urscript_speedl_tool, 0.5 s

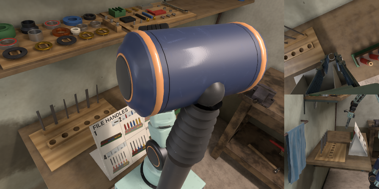R 43 735 866, -14 97 20, 83 0 56, 24. Base. Camera 942, 6 65 75, 100 -9 0

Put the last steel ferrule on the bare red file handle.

speedl(in_tool([-0.076, 0.221, -0.035, 0.06, 0.01, -0.24]), a=5)
rq_move(255)
set_base([0.000, 0.000, 0.000])
